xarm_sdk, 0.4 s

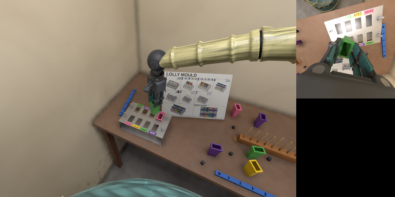R 619 184 251, -1 0 -100, 55 84 0, 33. Base. Camera 126 30 780, 66 26 -71, 37 -93 0
arm.set_servo_cartesian([619.0, 184.2, 251.3, -179.9, -0.4, 146.7])
arm.set_gripper_position(252)
base.move(0.0, 0.0, 0.0)

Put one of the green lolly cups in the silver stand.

arm.set_servo_cartesian([632.5, 255.9, 234.1, -180.6, -0.1, 163.2])
arm.set_gripper_position(181)
